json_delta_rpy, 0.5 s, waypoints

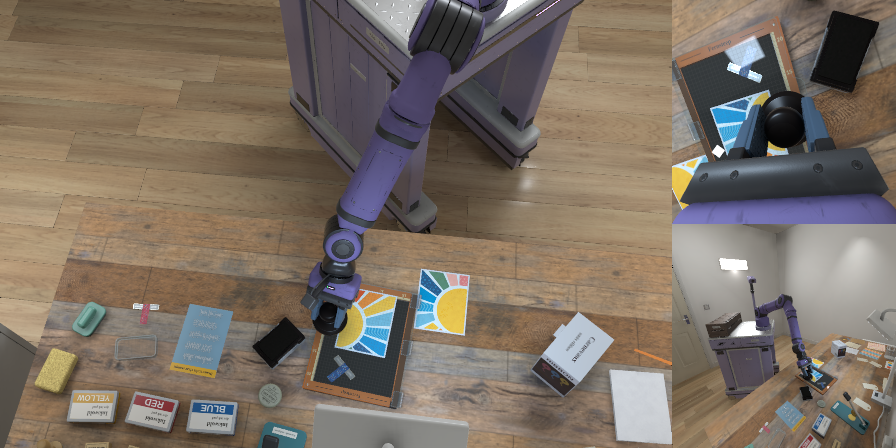R 624 -798 83, 28 -47 -83, -85 -52 0, 40. Camera 1048 -1028 1417, -39 25 -89, 61 79 -5

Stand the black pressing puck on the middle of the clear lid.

{"arm": {"position": {"x": 66.8, "y": 30.7, "z": -21.3}, "rotation": {"roll": 0.3, "pitch": -0.3, "yaw": 2.3}, "grip": 0.32}}
